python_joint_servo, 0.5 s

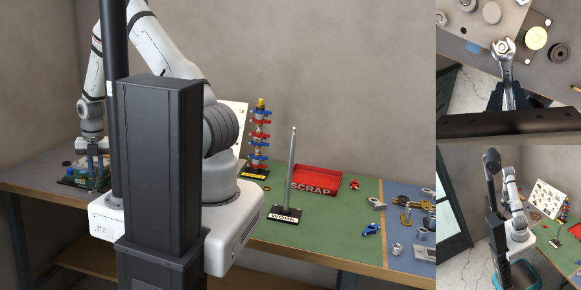R joints -74 42 112 1 26 -140, 194 474 897, 0 0 -100, 55 -83 0, 18. Torso joints 596. Base. Camera -737 -376 1459, 86 38 -35, 41 -91 3
arm.servo_j([-1.293, 0.737, 1.952, 0.010, 0.452, -2.445])
arm.gripper.move(0.018)
torso.move(0.596)
base.move(0.000, 0.000, 0.000)

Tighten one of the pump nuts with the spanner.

arm.servo_j([-1.315, 0.755, 1.911, 0.014, 0.475, -2.236])
arm.gripper.move(0.000)
base.move(0.000, 0.000, -0.001)
